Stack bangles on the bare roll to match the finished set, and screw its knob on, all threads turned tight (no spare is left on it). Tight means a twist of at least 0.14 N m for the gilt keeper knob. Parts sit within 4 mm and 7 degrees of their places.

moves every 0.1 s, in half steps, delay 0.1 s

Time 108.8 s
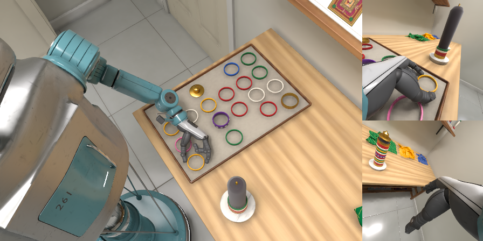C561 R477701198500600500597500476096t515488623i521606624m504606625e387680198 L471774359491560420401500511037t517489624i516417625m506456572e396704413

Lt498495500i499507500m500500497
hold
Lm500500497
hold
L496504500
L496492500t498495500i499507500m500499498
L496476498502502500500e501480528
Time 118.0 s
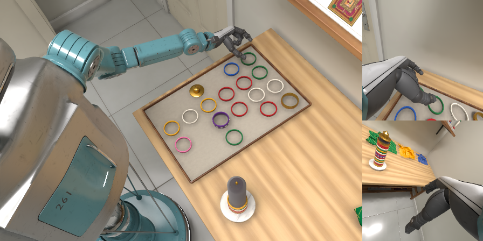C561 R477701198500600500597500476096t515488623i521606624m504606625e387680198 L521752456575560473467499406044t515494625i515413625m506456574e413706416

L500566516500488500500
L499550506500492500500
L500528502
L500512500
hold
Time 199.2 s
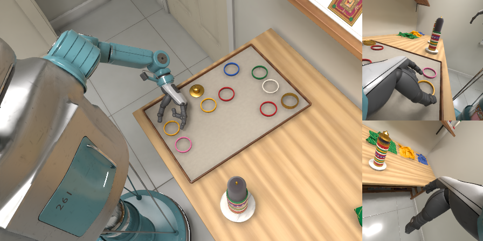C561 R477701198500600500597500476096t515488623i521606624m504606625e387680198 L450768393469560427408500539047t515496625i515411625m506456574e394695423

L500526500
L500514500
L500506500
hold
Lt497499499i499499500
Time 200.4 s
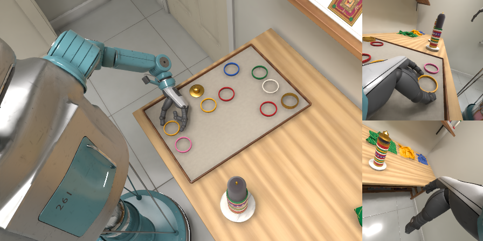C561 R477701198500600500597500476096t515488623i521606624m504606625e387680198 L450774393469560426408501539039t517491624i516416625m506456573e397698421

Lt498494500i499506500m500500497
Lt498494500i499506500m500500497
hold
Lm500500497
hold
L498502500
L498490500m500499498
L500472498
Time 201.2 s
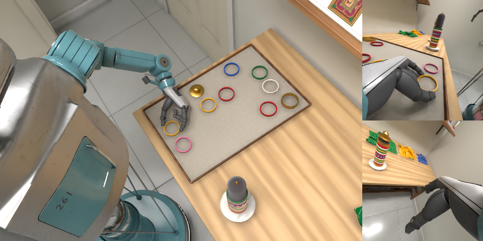C561 R477701198500600500597500476096t515488623i521606624m504606625e387680198 L450773393469560426408501539036t517488625i516418626m506456567e397698421

L507450491500498502500t500494499i501507499
L516436481e472464521
L525422466500496500500e474460524
L535414455500494500500e476460524
L542412446498492500500e486466521
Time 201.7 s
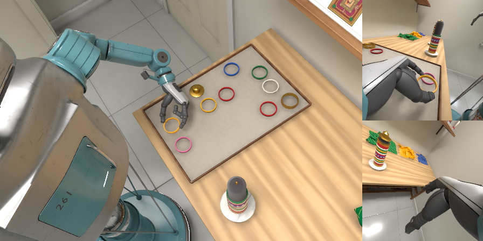C561 R477701198500600500597500476096t515488623i521606624m504606625e387680198 L453760389470560426407500538036t516488624i516419625m506455565e391691426

L546416438498492500500
L549422434498492500500
L551426433500492500500
L551428431500492500500t501493500i499505500
L553432429498490500500
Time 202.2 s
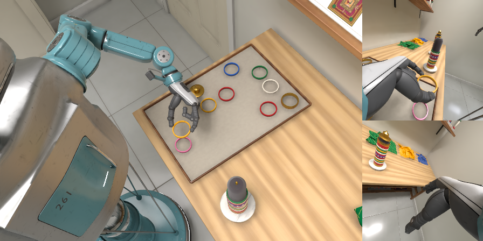C561 R477701198500600500597500476096t515488623i521606624m504606625e387680198 L466739374475561425405499531036t516488624i516420625m506455565e391683432

L555436427498490500500
L558438425500490500500
L556440423500490500500
L554442419498490500500
L556446419498488500500e565556470
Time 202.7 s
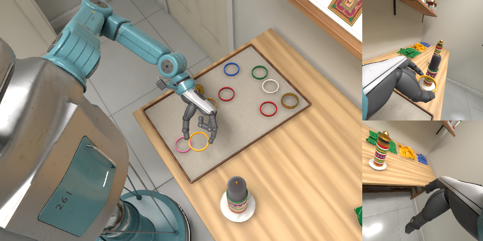C561 R477701198500600500597500476096t515488623i521606624m504606625e387680198 L481722354481561423403499524035t516487624i514419625m506455565e410678440

L558450419498486500500e554586443
L560454418500484500500e558594423
L558460417500484500500e565586412
L554472423500484500500
L545486434500486500500
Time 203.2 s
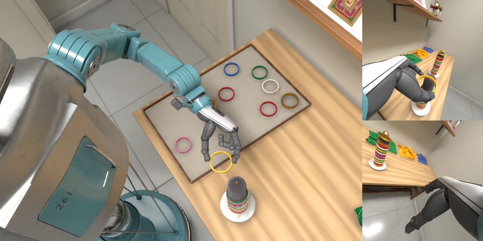C561 R477701198500600500597500476096t515488623i521606624m504606625e387680198 L496710332490560421401499513035t516487624i514419625m506455565e427697426

L529502455500488498500
L517514474500490498500
L505512488
hold
hold
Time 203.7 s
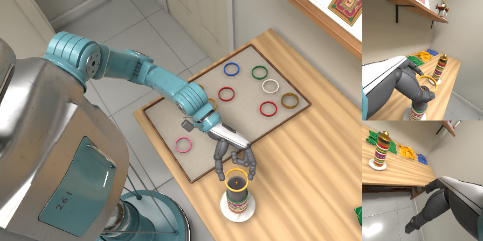C561 R477701198500600500597500476096t515488623i521606624m504606625e387680198 L503710322498561420400500503035t516487624i514419625m506455565e433707411

L500510502
L500520502
L500530502
L500536500
L500544500
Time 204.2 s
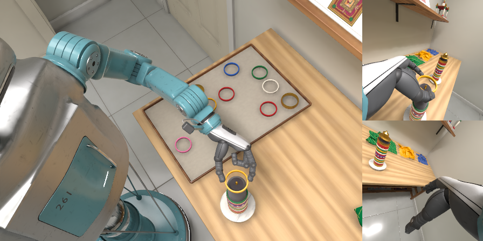C561 R477701198500600500597500476096t515488623i521606624m504606625e387680198 L503713322497561420400500503035t516487624i514419625m506455565e432707411

L500546500
L500554500
L500560500
L500558502
L500554502
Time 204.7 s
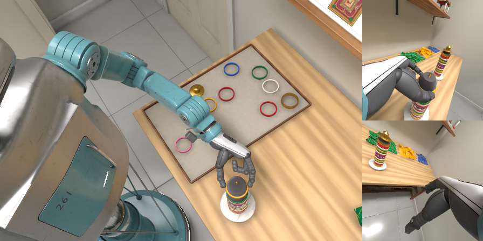C561 R477701198500600500597500476096t515488623i521606624m504606625e387680198 L503726322497561420400500503035t516487624i514419625m506455565e427708411

L498540500
L500526500t499495500i501507500
L500512500
hold
hold
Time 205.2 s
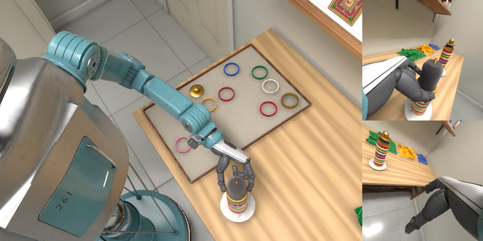C561 R477701198500600500597500476096t515488623i521606624m504606625e387680198 L503736322497560420400500503036t515488625i515419626m506455565e426709410

hold
hold
L500498500t501493499i501505499
hold
hold
hold
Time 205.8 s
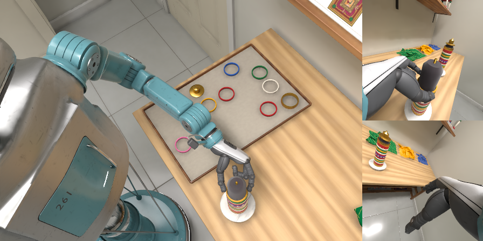C561 R477701198500600500597500476096t515488623i521606624m504606625e387680198 L503735322498561420400500503035t516488624i515419625m506455565e426709410

Lt500497500i500503500
Lt500501500i500501500
Li500499500
Lt500502500i500498500
Lt500502500i500498500
Lt500504500i500496500m500500501
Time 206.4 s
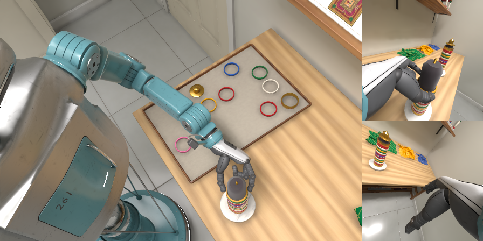C561 R477701198500600500597500476096t515488623i521606624m504606625e387680198 L503735322498561420400500503038t515489624i515418625m506455565e426709410

Lt500506500i500494500m500501505
Lm500501507
hold
Lm500500504
L501498506
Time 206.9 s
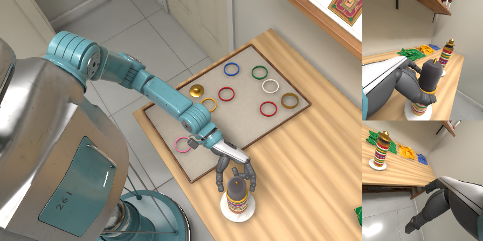C561 R477701198500600500597500476096t515488623i521606624m504606625e387680198 L503735322498561420400500503046t516495624i515411625m506456572e426709410

L502496518
L504496539500496500500
L508496561498490500500
L512496582500484500500
L518496598500478500500
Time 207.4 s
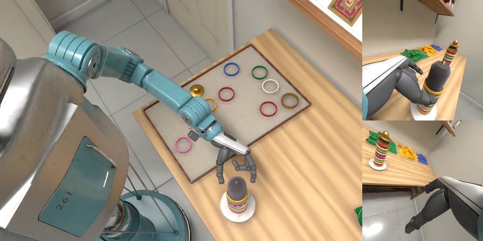C561 R477701198500600500597500476096t515488623i521606624m504606625e387680198 L505734332501560420400500498047t515496624i515411625m506456574e423704418

L522498607500472500500
L525500609500468500500
L525500609500468500500
L525502609500468500500
L525502609500466500500
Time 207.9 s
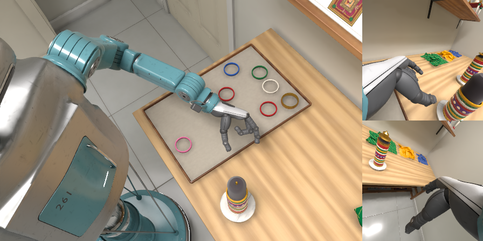C561 R477701198500600500597500476096t515488623i521606624m504606625e387680198 L510734357519560423403500476047t515496624i515411625m506456574e414700423

L525502609500466500500
L524504607500468500500
L524504607500468500500
L524506607502466500500
L526506607502466500500
